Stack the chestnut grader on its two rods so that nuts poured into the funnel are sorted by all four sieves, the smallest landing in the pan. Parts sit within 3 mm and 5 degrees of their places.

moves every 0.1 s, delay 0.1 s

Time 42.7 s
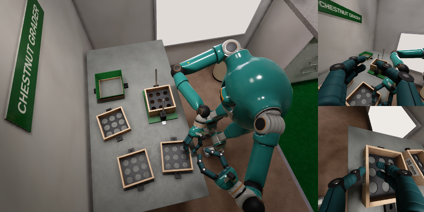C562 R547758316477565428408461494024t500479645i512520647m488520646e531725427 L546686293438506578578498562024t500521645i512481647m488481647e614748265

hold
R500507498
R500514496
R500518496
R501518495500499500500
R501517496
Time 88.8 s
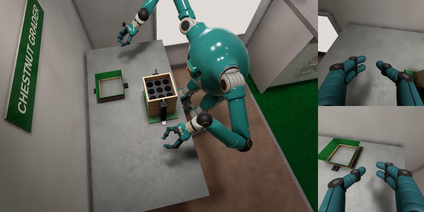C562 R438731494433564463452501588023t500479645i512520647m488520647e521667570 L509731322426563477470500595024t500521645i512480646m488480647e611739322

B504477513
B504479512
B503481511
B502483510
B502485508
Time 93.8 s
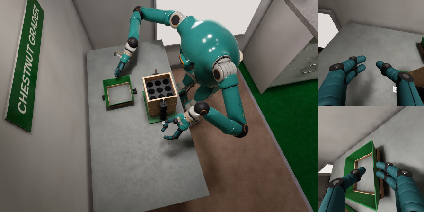C562 R431755445452558434482567572023t500479645i512520647m488520647e467721559 L509731332428563471462499593024t500521645i512480646m488480647e610739340

R498519491
R498517492
R499514494t500504500i500496500m500496500
R499509496i500495500m500495500
R499504498t500504500i500495500m500495500
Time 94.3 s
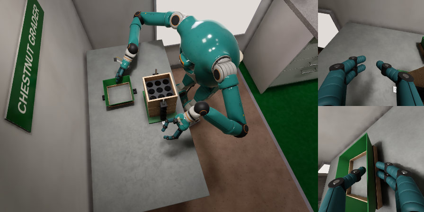C562 R430764441452558434482567572020t500481645i512518647m488518647e467729554 L509731332428564471462499593024t500521645i512480646m488480647e610739340

R499501499t500504500i500495500m500495500
Rt500504500i500495500m500495500
Rt500504500i500495500m500495500
Rt500504500i500495500m500495500
Rt500504500i500495500m500495500
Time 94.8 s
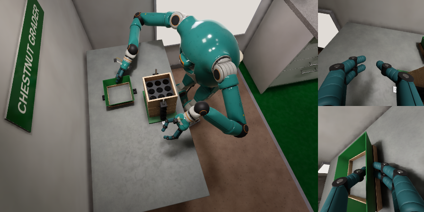C562 R430765441451557434482567572007t500487645i512511647m488511647e467730554 L509731332428564471462499593024t500521645i512480646m488480647e610739340

Rt500504500i500494500m500495500
Ri500495500m500500499
Rt500510495i500492496m500491495
Rt500521488i500485491m500482490
Rt500528482i500479487m500475487
Ri500481489
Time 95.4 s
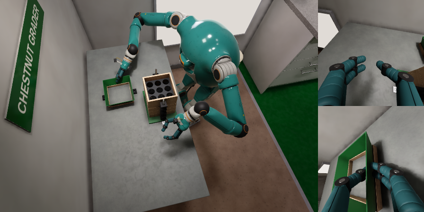C562 R430765441451558434482567572000t500491645i512504646m488508646e467730554 L509731332428564471462499593024t500521645i512480646m488480647e610739340

R500498500i500481489
R500490500
R500481500e496485501
R500474500
R500470501
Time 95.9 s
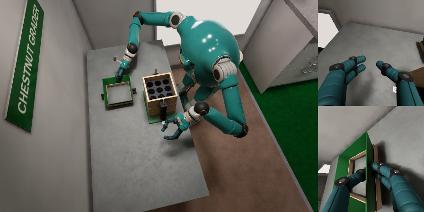C562 R430761441451558434482567572000t500491644i512504645m488508646e466727554 L509731332428563471462499593024t500521645i512480646m488480647e610739340

R500474501
R500482500
R500491500
R500497500
hold
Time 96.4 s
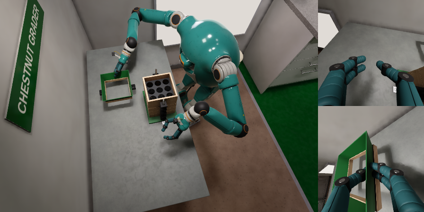C562 R430750441451558434482567572000t500491644i512504645m488508646e464720554 L509731332428564471462499593024t500521645i512480646m488480647e610739340

hold
R497491500499496500500
R494480499499492500500
R490469498500488499500
R487462498500485499500
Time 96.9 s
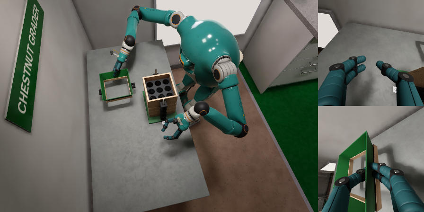C562 R429746441455557431478567571000t500491644i512504645m488508646e464717555 L509731332428564471462499593024t500521645i512480646m488480647e610739340

R486456497499484500500i500482490
R486454495499483500500
R486453493499482499500
R487454492499481499500
R488454492499481500500
